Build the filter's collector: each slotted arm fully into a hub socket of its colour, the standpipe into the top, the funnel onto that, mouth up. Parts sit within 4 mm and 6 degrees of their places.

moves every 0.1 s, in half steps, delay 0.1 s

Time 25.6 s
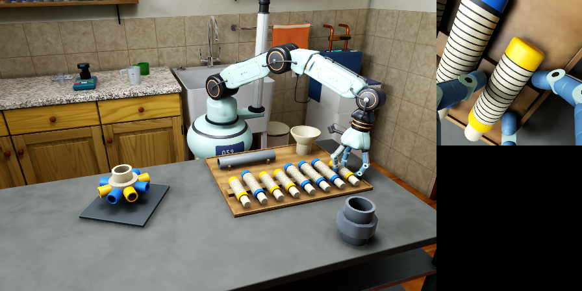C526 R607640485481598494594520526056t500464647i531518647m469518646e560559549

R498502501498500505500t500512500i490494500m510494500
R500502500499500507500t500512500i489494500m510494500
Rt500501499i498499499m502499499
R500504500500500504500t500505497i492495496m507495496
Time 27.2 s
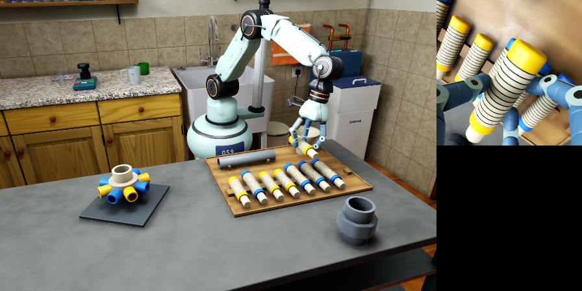C526 R562616486479597492592523532039t500470647i521515645m478515645e533527561

R372500506501496497500
R373498505502496499500
R371498504502494499500
R372500506500494500500
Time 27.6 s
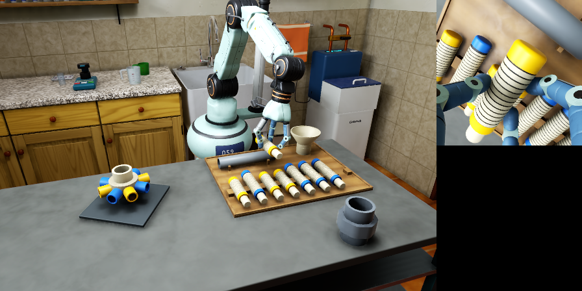C526 R534616487481598492591520536039t500470647i521515645m478515645e519519567

R372500506500496500500
R373500505502496499500
R371500504502494499500
R372498506502494499500
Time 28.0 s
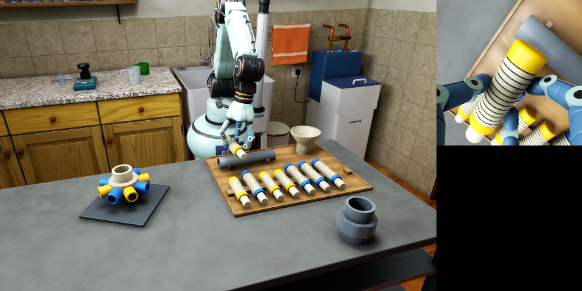C526 R505616488483598492590519540039t500470647i521515645m478515645e509516570

R371498504500496500500
R372500506500496500500
R373500505502496499500
R373500504502496499500
